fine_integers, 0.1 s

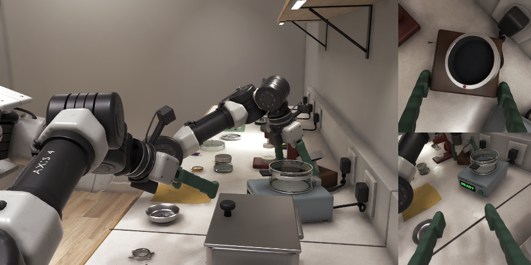R 574 252 130, 41 75 -52, 88 -48 0, 75. L 805 596 43, 30 22 -93, 61 -80 1, 122. Camera 716 -479 410, -17 96 -23, 99 17 -2
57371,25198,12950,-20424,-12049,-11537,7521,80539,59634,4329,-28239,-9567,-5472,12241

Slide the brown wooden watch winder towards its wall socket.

57344,25173,12973,-20423,-12049,-11541,7521,80576,59350,4228,-28433,-8923,-5527,11000
